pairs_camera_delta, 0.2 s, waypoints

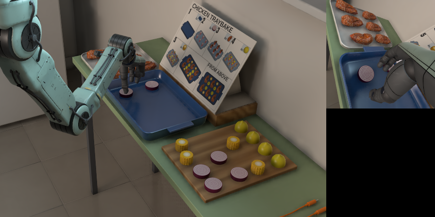R -129 -97 1875, -2 82 57, 33 -53 78, 64, tips 19 14 149, 31 97 150, 8 98 150, -13 50 73. Base. Camera 1900, 2 -83 -56

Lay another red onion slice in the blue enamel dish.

position x=+34 y=+12 z=-40 rotation rx=-0.4 ry=+3.5 rz=+2.8 grip=+1 thumb thumb_x=+0 thumb_y=+0 thumb_z=+0 index index_x=+0 index_y=+0 index_z=+0 middle middle_x=+0 middle_y=+0 middle_z=+0 ring ring_x=+0 ring_y=-1 ring_z=+6 | base forward=+0 left=+0 turn_left=+0.0
